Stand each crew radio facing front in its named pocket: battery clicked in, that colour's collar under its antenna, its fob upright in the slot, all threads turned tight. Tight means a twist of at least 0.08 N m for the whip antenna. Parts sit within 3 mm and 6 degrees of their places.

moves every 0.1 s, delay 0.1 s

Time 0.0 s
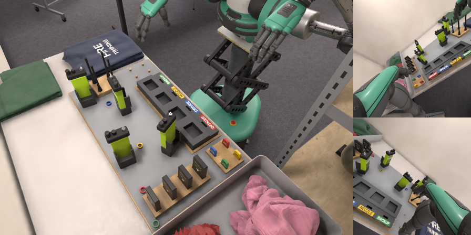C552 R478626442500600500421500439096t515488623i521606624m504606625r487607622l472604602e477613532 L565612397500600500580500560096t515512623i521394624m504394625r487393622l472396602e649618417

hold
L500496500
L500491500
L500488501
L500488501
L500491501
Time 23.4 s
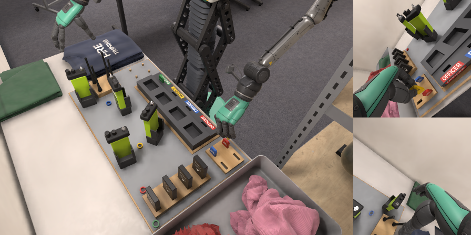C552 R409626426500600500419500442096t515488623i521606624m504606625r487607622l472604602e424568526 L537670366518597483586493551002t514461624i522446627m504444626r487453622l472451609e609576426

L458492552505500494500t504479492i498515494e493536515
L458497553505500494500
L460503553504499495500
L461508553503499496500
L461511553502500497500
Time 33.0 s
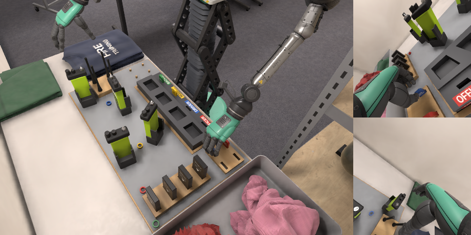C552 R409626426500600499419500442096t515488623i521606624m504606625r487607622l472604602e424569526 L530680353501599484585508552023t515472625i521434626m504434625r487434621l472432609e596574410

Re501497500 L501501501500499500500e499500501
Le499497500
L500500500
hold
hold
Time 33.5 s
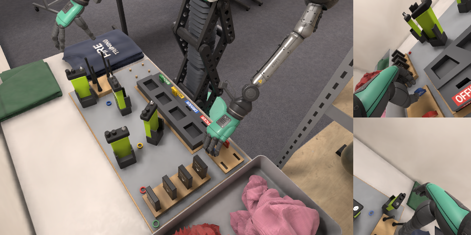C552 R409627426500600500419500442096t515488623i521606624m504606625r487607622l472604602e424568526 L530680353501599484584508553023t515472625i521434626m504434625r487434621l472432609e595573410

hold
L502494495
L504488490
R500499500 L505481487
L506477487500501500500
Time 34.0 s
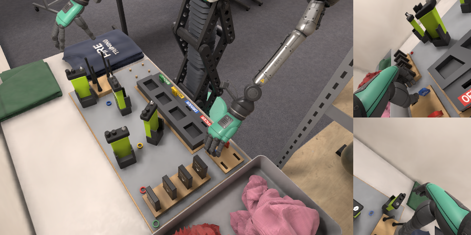C552 R409626426500600500419500442096t515488623i521606624m504606625r487607622l472604602e424568526 L532676350501599484584508553023t515472625i521434626m504434625r487434621l472432609e595569408

L501480497
L496489510500502500500
L496501513500501500500
L498511508
L498517505
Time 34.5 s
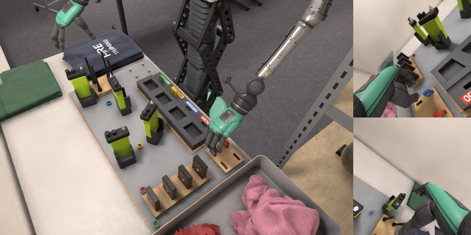C552 R409626427500600500419500442096t515488623i521606624m504606625r487607622l472604602e424568526 L531672352501599484585508552023t515472625i521434626m504434625r487434621l472432609e596566409

L499519503
L500517502
L500511501
hold
hold
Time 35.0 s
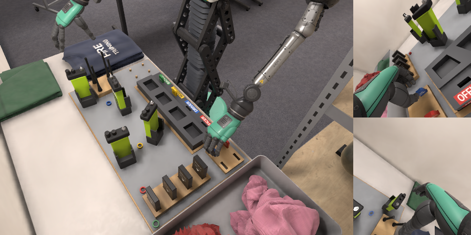C552 R409626426500600500419500442096t515488623i521606624m504606625r487607622l472604602e424568526 L530680353500599484585508552023t515472625i521434626m504434625r487434621l472432609e595572410

hold
hold
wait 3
L500507500t500493500i500506500m500505500r500504500l500505500
L500514500
L500516500t500493499i500507499m500505500r500504500l501506500
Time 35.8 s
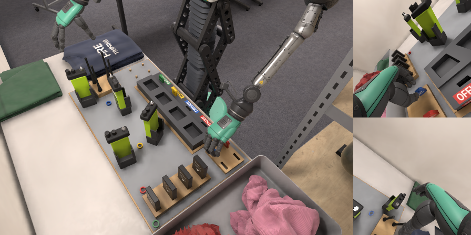C552 R409626426500600500419500442096t515488623i521606624m504606625r487607622l472604602e424568526 L530682353500599484585508552014t515467625i521439626m504438625r487437621l472436609e594575410

L500513500t500494499i500507499m500505500r500504500l501506500
L500509500t500495500m500505500r500504500l500505500
Li500504500m500505500r500504500l500505500
Lt500502500i500499500m500505500r500504500l500505500
Lm500505500r500504500l500505500
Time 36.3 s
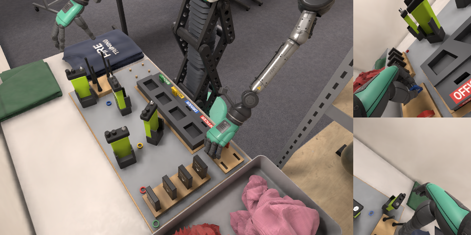C552 R409626426500600500419500442096t515488623i521606624m504606625r487607622l472604602e424568526 L530686353500599484585508551005t515464625i521444626m504445626r487443621l472444609e593578411

L500501500t501493498i500503499m500500499r500507500l500504500
Lt502483495i500507498m500501498r500506500
Lt502477492i499511497m500503498
L500498500t502479492i499512496m500506498
L500492500m501506497
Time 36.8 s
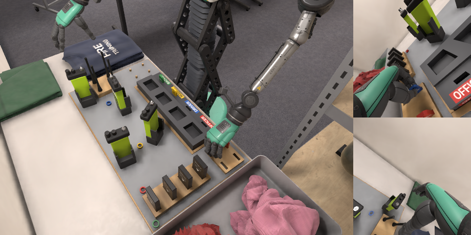C552 R409626426500600500419500442096t515488623i521606624m504606625r487607622l472604602e424568526 L530686353500599484585508551002t515461624i521444626m503444626r487450621l472448609e593578411

L499484501t502481493i499513495m501507497
L496473508502500497500
L490466518505500493500
L480465534508500489500
L474471547510500485500
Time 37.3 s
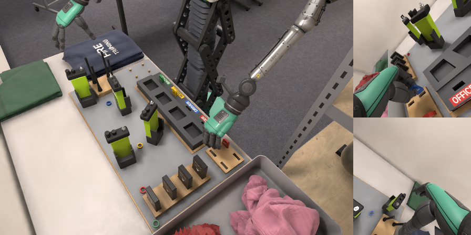C552 R409626426500600500419500442096t515488623i521606624m504606625r487607622l472604602e424568526 L527673360509599490585498552002t515461624i520444626m504444626r487450621l472448609e592561405

L473485558510499485500
L474499562509500488500
L475508561506500492500
L475511556504500495500
L479513547
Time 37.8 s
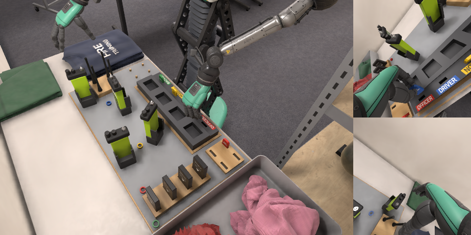C552 R409626426500600500419500442096t515488623i521606624m504606625r487607622l472604602e424568526 L513672390527596503582476551002t515461624i520444626m504444626r487450621l472448609e594577411

L483513536502500498500
L489511524
L493508514
L497505506
L500502502
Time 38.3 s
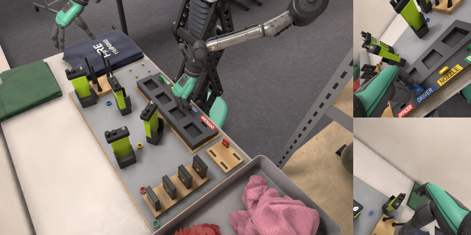C552 R409626426500600500419500442096t515488623i521606624m504606625r487607622l472604602e424568526 L507677402529596504582473550002t515461624i520444626m504444626r487450621l472448609e592589416

hold
hold
hold
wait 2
L501500500499500501500t502482493i500513494m500507496
L503502500498499503500
